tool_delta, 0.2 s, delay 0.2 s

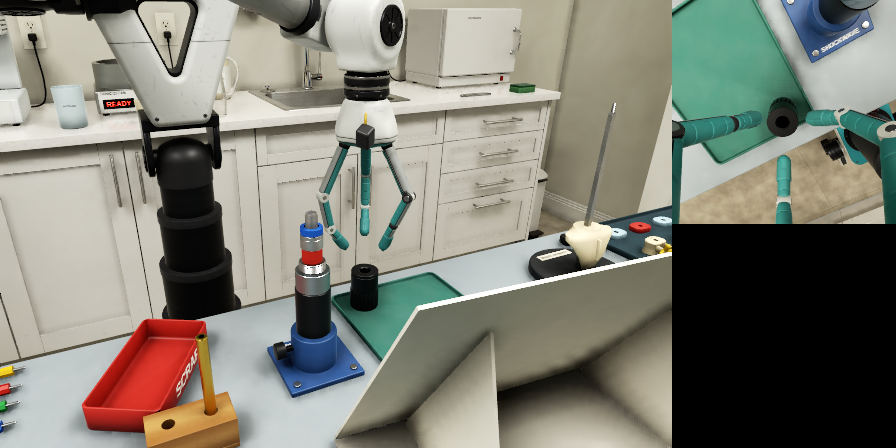R 42 308 654, 1 100 0, -83 1 56, 50, tips 0 -31 199, 27 16 199, -27 16 199. Base. Camera 432, 0 40 92, 100 0 0

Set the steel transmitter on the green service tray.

R559494411499500500501t500499500i500500500m500500500 B500500500
